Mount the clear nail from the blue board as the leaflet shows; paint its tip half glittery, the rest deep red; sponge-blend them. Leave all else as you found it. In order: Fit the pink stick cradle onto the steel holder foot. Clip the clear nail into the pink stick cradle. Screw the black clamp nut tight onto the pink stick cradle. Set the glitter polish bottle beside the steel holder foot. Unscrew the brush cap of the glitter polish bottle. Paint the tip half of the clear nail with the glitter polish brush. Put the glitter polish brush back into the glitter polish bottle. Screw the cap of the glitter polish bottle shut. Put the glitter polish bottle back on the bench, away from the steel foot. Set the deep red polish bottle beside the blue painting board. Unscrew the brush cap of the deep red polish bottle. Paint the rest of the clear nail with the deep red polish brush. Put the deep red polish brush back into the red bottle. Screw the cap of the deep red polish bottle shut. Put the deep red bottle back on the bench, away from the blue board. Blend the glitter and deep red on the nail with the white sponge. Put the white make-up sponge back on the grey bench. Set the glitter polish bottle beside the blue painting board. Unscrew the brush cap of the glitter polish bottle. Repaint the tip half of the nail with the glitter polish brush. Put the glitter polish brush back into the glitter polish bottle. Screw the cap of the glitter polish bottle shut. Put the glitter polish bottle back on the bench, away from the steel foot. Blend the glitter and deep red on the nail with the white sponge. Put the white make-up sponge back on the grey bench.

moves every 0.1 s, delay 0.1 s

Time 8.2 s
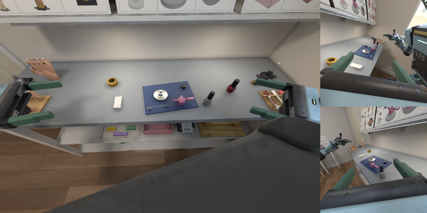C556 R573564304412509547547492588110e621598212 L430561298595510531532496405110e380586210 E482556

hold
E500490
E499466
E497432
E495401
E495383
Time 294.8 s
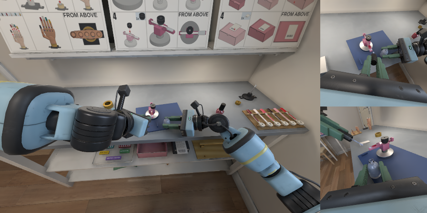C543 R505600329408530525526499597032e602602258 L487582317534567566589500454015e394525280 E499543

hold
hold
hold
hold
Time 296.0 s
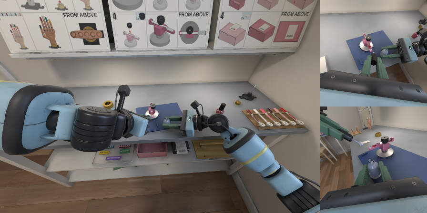C543 R505600329408530525526499597032e602602258 L487582317534567566589500454015e394524280 E499543

hold
hold
hold
hold
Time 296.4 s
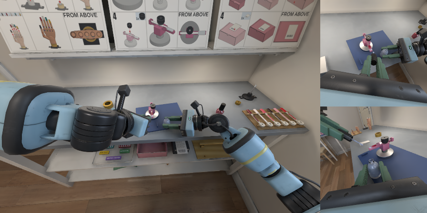C543 R505600329408530525526499597032e602602258 L487582317534567566589500454015e394525280 E499543

hold
hold
hold
hold
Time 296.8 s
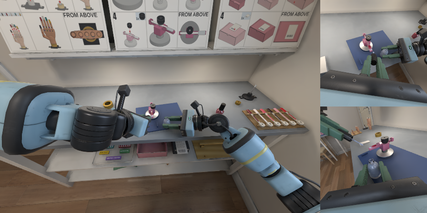C543 R505600329408530525526499597032e602602258 L487582317534567566589500454015e394525280 E499543

hold
hold
hold
hold
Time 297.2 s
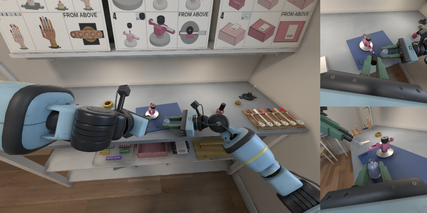C543 R505600329408530525526499597032e602602258 L487582317534567566589500454015e394525280 E499543

hold
hold
hold
hold
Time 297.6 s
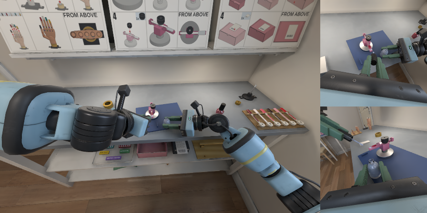C543 R505600329408530525526499597032e602602258 L487582317534567566589500454015e394525280 E499543

hold
L497503506
L494505511e494501497
L492506514e495503497
